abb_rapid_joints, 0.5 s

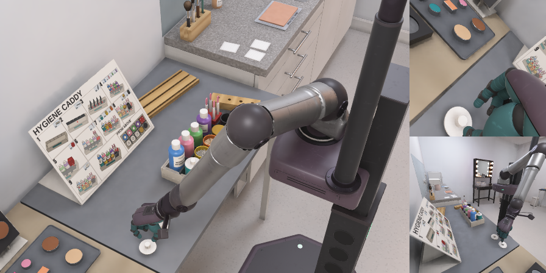R joints -76 68 -25 98 45 -11 10, 409 393 62, 2 0 -100, 97 26 2, 17, tips 15 24 124, 15 69 126, 6 43 74, -10 40 66, -21 39 60. Torso joints 812. Base. Camera -170 1067 1357, 35 -61 -71, -87 -49 0
MoveAbsJ [-75.7,68.0,-25.1,98.4,44.6,-10.6,10.1], vmax, fine, tool0;
g_MoveTo 17.1;
Set_thumb [14.7,24.3,124.5];
Set_index [15.0,69.5,125.8];
Set_middle [6.3,43.3,73.9];
Set_ring [-9.9,40.1,65.8];
Set_little [-21.4,38.7,59.9];
Set_torso [811.8];
Set_base [0.0,0.0,0.0];

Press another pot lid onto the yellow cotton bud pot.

MoveAbsJ [-73.8,73.1,-22.6,95.1,44.3,-13.3,11.1], vmax, fine, tool0;
g_MoveTo 17.3;
Set_thumb [14.8,23.7,124.5];
Set_index [14.6,68.8,125.8];
Set_middle [6.2,43.5,74.1];
Set_little [-21.1,38.6,60.0];
Set_base [-0.1,-0.1,0.0];
